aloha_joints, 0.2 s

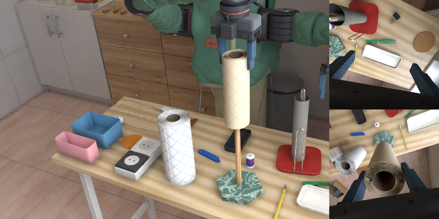R joints 120 -6 -92 49 -64 105 -108, 826 242 430, 0 0 -100, 24 97 0, 66. L joints 101 67 -73 99 99 -116 35, 710 503 291, 0 0 -100, 0 100 0, 110. Torso joints 460. Camera 1717 477 888, -75 -38 -53, -38 92 -12
[1.758, 1.161, -1.271, 1.728, 1.723, -2.018, 0.611, 1.00, 2.101, -0.100, -1.607, 0.857, -1.111, 1.835, -1.884, 0.60, 0.460]

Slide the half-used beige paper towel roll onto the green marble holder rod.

[1.758, 1.162, -1.271, 1.728, 1.723, -2.018, 0.611, 1.00, 2.068, -0.074, -1.615, 0.933, -1.127, 1.791, -1.849, 0.58, 0.460]
